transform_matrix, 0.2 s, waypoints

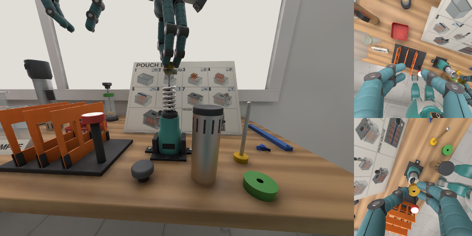R 467 -46 220, 1 0 -100, -97 -22 -1, 14, tips 0 -16 145, 12 15 146, -12 15 146. L 545 155 308, 0 0 -100, 0 -100 0, 31, tips 0 25 145, 12 -23 146, -12 -23 146. Base. Camera 189 -16 166, 95 -17 -26, -17 -98 0
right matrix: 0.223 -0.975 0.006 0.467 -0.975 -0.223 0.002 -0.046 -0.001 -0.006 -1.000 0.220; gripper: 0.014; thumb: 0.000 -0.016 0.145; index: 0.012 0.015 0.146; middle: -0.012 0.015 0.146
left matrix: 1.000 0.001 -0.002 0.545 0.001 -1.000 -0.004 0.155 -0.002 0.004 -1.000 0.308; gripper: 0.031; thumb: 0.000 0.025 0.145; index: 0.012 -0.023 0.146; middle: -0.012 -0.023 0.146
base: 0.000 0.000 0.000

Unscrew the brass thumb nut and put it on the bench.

right matrix: 0.669 -0.743 0.000 0.465 -0.743 -0.669 -0.002 -0.045 0.001 0.001 -1.000 0.220; gripper: 0.001; thumb: 0.000 -0.006 0.141; index: 0.012 0.007 0.143; middle: -0.012 0.007 0.143
left matrix: 1.000 0.000 -0.001 0.545 0.000 -1.000 -0.001 0.155 -0.001 0.001 -1.000 0.308; gripper: 0.030; index: 0.012 -0.024 0.146; middle: -0.012 -0.024 0.146
base: 0.001 0.000 -0.001
